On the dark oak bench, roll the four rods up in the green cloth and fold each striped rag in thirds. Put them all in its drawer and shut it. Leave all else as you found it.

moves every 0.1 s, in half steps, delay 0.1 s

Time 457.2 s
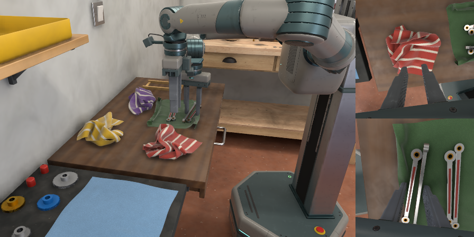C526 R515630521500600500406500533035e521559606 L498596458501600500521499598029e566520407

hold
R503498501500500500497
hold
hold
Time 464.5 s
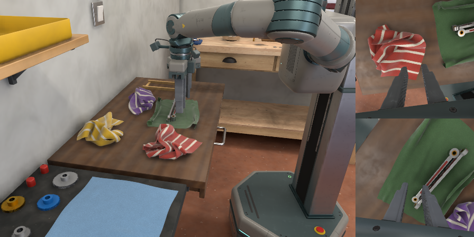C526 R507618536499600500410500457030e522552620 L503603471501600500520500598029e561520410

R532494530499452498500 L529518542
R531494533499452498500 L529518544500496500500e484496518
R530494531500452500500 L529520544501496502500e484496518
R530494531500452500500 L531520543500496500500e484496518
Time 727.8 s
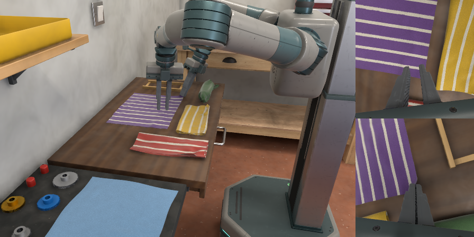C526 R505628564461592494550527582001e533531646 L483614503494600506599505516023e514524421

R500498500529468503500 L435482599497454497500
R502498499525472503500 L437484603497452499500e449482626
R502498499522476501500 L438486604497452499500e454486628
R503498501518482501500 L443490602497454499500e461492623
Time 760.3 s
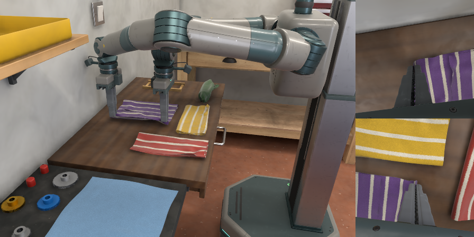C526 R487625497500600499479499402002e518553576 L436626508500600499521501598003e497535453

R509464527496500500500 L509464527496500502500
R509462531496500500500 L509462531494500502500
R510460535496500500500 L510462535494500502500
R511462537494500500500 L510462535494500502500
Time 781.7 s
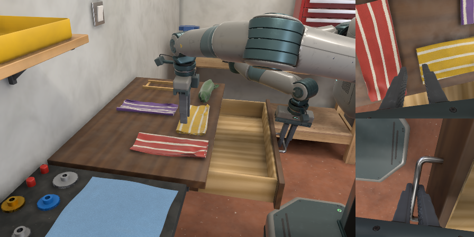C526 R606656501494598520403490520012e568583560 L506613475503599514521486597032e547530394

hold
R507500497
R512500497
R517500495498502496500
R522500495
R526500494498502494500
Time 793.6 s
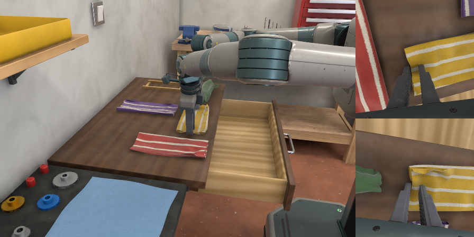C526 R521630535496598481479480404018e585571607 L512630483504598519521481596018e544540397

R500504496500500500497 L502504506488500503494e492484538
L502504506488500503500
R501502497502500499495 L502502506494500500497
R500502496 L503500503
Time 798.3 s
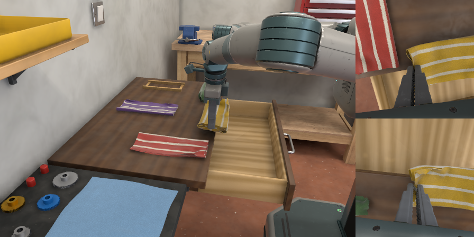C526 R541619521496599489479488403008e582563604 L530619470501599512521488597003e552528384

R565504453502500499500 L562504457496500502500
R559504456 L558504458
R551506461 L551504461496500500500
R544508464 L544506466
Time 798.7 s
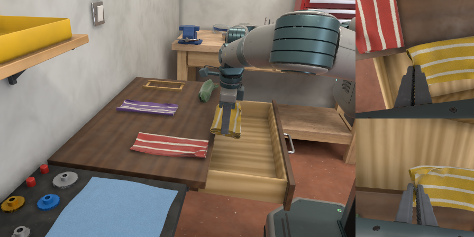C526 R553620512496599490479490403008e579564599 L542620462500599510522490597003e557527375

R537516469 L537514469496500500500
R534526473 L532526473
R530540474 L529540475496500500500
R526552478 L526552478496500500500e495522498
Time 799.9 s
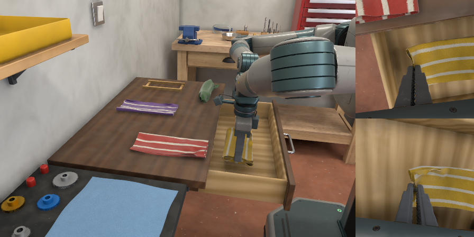C526 R561641503496599491479490403008e577577593 L550641453499600504522496598003e555538373

R496548500502500504500 L496546500498500505500e489544509
R496542500502500504500 L496542502e492548501
R497534499502500504500 L496534500e494542502
R498526501 L496526500499500503500e495532504
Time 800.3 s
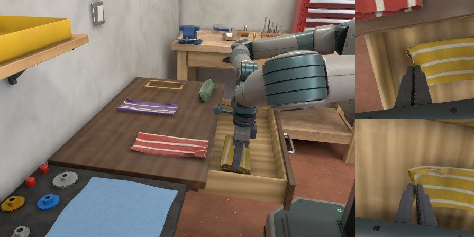C526 R560650503494599492479491403008e578583592 L549650453497600503522498598003e553546375

R498516501 L498516501
hold
hold
hold
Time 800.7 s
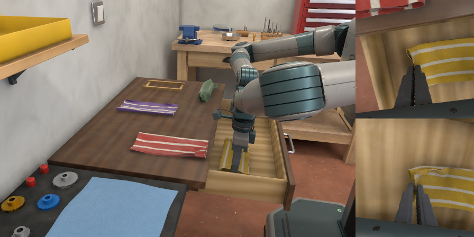C526 R560653503493599492479491403008e578584591 L549653452496600503522498598003e553548375

hold
R496500502 L496500502
R491504504 L491504504
R483508505 L483508505
R479510507 L479510507
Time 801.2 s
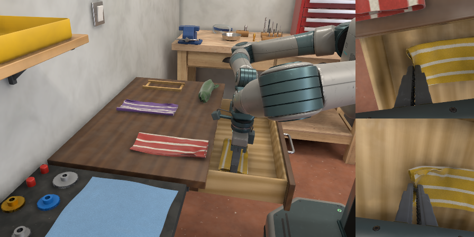C526 R558654503493599492479491403008e578585591 L547654453496600503522498598003e552549375

R479512507 L478510505
R483512505501500502500 L483510505501500502500
R489512505 L488512503
R496510502 L494512502499500503500
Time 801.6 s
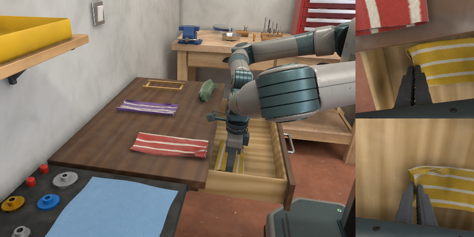C526 R555656504493599492479491403008e579585591 L544656453496600503522498598003e552550376

R498510501 L498512501496500502500
R501510502 L501510502494500502500
R501510502 L501508502
R501508502 L501506502496500502500
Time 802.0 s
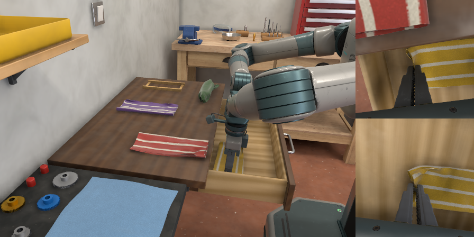C526 R554658504493599493479491403008e579586591 L543659454495600501522500598003e550551378

hold
hold
hold
R503498503502500499509 L502498499498500501510
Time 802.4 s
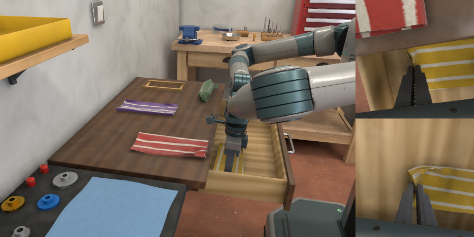C526 R554659504493599493479491403008e579587591 L543659454494600500522501598003e550551379

R503498507502500499510 L501498497498500501507
R505498511504500498507 L500498496496500500500
R504498514504500498503 L501498493496500500504
R504498516506500500500 L501498491
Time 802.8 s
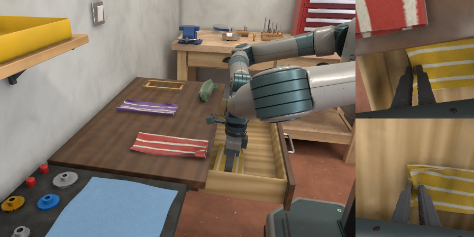C526 R555659505494600494479493402022e579586591 L543659453494600498522503598011e550551380

R504498516506500500507 L501498491496500502508
R505498513
R506496508504500498500 L500496496
R505488507 L504488498498500501500
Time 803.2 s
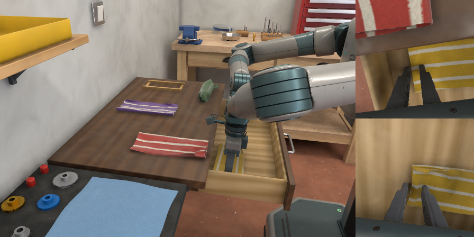C526 R555659507494600497479496402029e579585591 L543659452494600497522505598019e550551380

R508478503 L506476498
R511462500 L510460498e504472494
R513450499 L512450497e506464493
R513446499 L514446498
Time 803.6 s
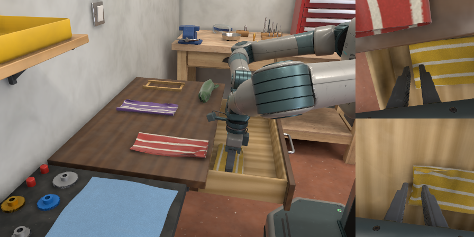C526 R556654508494600498479497402029e578582592 L544654451494600496522505597019e551547379

R513452499 L513452499
R509468501 L509468501
hold
hold
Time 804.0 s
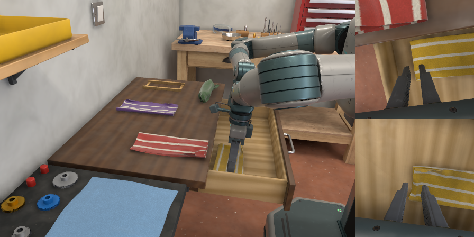C526 R558648507494600498479497402029e577579592 L545648451494600496522505597019e552543377

hold
hold
R503480501500504500500 L503480501500502500504
R504462500500506500500 L503462501500506500508
R504438500498510501500 L504438500500510500500
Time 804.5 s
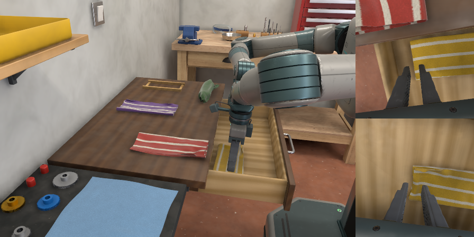C526 R558647507495600498478497402029e577578592 L545648451494600496522505597023e552543377

R504422500498514501506 L504422500498514501503
R503410501498518501500 L504412500497518499500
R504408500500520500500 L504410500497520499504e518444490
R503418501500522500500 L504418500497522499500e517448493
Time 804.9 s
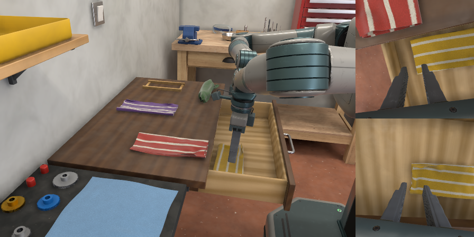C526 R558634507494600498470496405035e576570592 L545634451493600496530506595034e555534375

R503432501499522498500 L503430501497522499500e514458496
R496450502499526498500 L501444502499524498500e512470497
R491464504499528498500 L497458503499528498500
R478472509500532500500 L491468504498532496500
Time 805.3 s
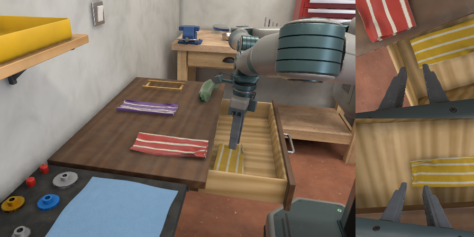C526 R558624507494600498459496409035e575565592 L546624451493600496541506591034e557529374

R467476514498534501500 L483474505498534496500
R454480519498538501500 L474476506498538496500
R445482523498540501500 L469478509501540497500
R435482525501542502500 L465478510501542497500
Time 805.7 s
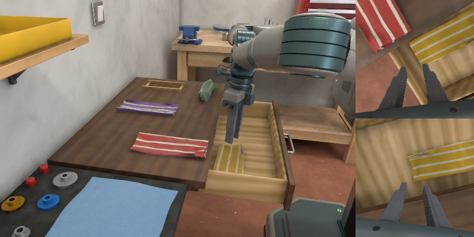C526 R552620509494600499440495420035e575562592 L542619452495600497560505580034e558527373

R429482528501544502500 L463480509500544496500
R423484528501546502500 L459482511500546496500
R422488531499546503500 L454484510500546496500
R419490530500546504500 L455486512501546497500e491500515
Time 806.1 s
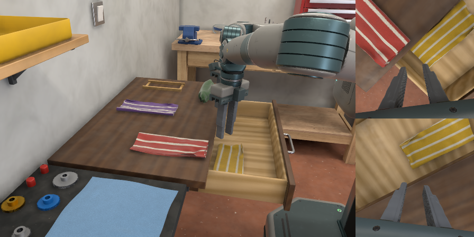C526 R541617513494600500424495435035e575560592 L536616453497600498576503564034e557527374

R421490529500546504500 L455486512501546497500
R423492528500544504500 L457486512501544497500
R427494528498542505500 L459486511501544497500
R431500527498542505500 L459488511500542496500
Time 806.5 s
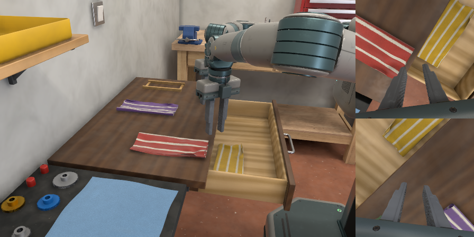C526 R528616518493600502410494458035e574559590 L529614455499600500591501542034e556527376

R431504527498542505500 L460490513498542496500
R430512525498542505500 L457490516498542496500
R428520524496542506500 L456490519500542496500
R426524525496542506500 L456490519500542496500
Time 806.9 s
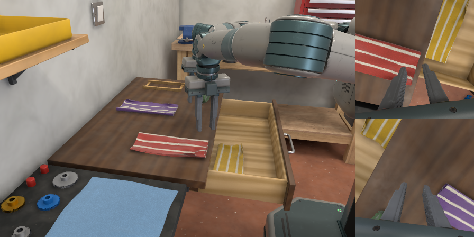C526 R514617522491600502402492484035e572560587 L520613457502600499599498516034e553529381

R428528526496542506500 L456492519500542496500e478508542
R434528523496540506500 L458492518500540496500e480506541
R439528521498536505500 L462492518500536496500
R449524517498530505500 L468494516501530497500
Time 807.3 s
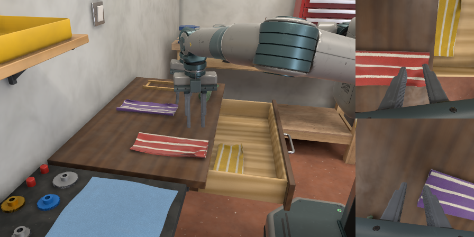C526 R502622526490599502401490508035e570562582 L513612460505600499600495492034e549530387

R458518513497524503500 L477494512501524497500
R475510508 L486496508
R490502506499508503500
hold
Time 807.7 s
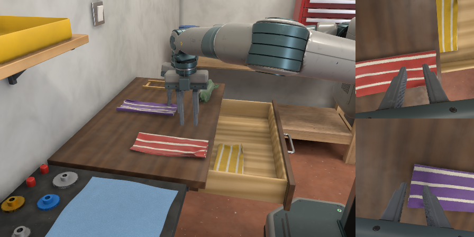C526 R495625528489599503403489521035e570563580 L509611461507600499598493479034e548531390

hold
hold
R503504501
R501512502
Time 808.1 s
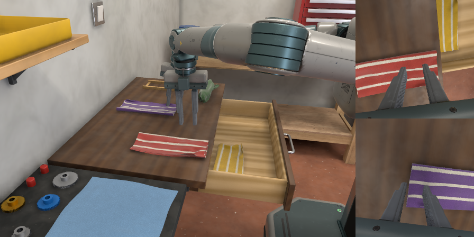C526 R495625528488599503403488521035e570563580 L508611462507600499597493479034e548531390

R501520502499500498500
R501524502
R503522501
R503518503
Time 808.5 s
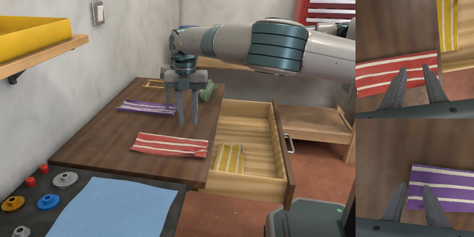C526 R495629529489599502403489521035e570565579 L508611462507600499597493479034e548531390

hold
R503504503500500500496
R501502502
R499500503500500500496
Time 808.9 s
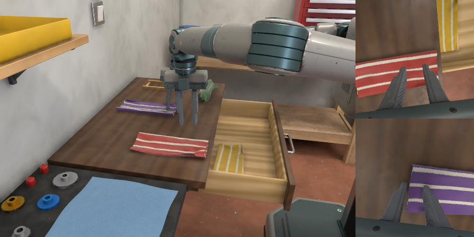C526 R495630529489599502403489521030e570566579 L509611462507600499598493479034e548531390

R497500503501500502500
R494500502502500504496
R493500503502500506500
R494500502500500506495
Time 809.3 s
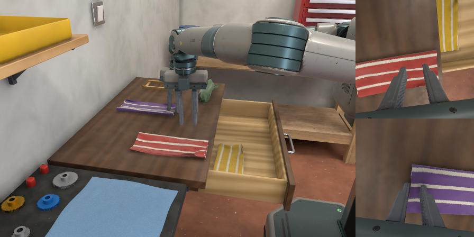C526 R494630529489599503403488521023e570566579 L508611462507600499598493479034e548531390

R494500502
R496500502500500504500
R497500503
hold
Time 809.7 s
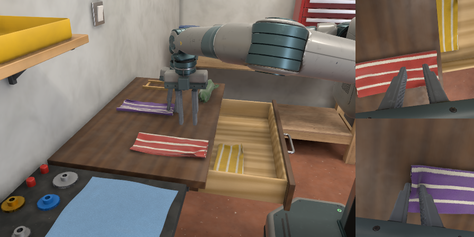C526 R493630529486599503403486521019e570566579 L509611462507600499598493479034e548531391

hold
R499500503501500502495
R499500503501500502491
R496500502502500504500
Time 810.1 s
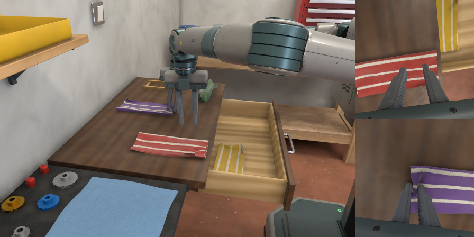C526 R493630529486599503403485521011e570566579 L508611462507600499598493479034e548531391

R498500501502500504497
R496500502
hold
R497500503499500503500
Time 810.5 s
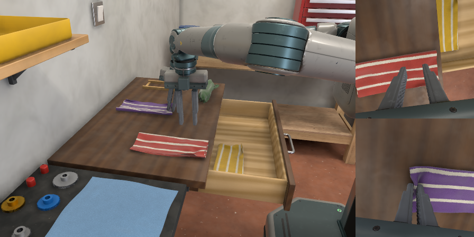C526 R492630529484599504404484521008e570566579 L509611462507600499598493479034e548531391

hold
hold
hold
hold
hold
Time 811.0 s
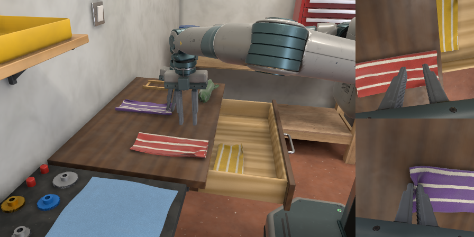C526 R492630529483599504404483521008e570566580 L508611462507600499598493479034e548531390

R504498500
R507496501
R511490500
R514488498
R514484498
R513486499500500500495
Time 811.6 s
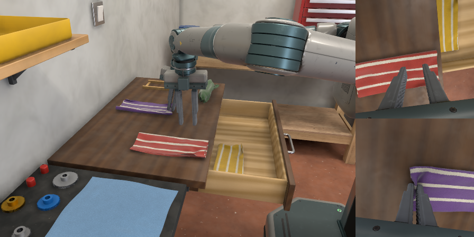C526 R493629529483599504404483521006e570565581 L508611462507600499597493479034e548531390

hold
R506494500
hold
hold
